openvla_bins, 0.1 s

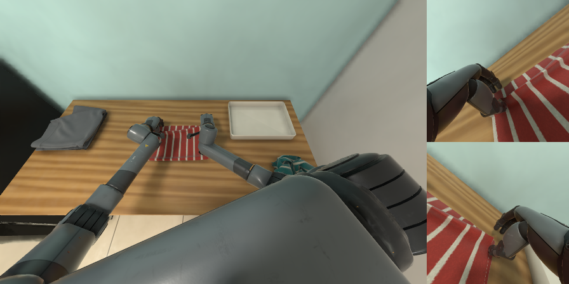R -48 -96 827, -2 21 98, -5 -98 21, 39, tips 17 19 123, 26 74 125, 6 75 124, -15 74 121. L -305 -75 820, -1 30 95, 3 95 -30, 32, tips 17 -22 123, 26 -71 124, 6 -71 125, -15 -71 121. Base. Head -22 58. Camera 1486, 0 -53 -85

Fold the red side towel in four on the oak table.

128 128 128 128 128 128 103 128 128 128 128 128 128 128 128 128 128 128 128 128 127 127 126 128 128 84 128 128 128 128 128 128 128 128 128 128 128 128 128 128 128 128 128
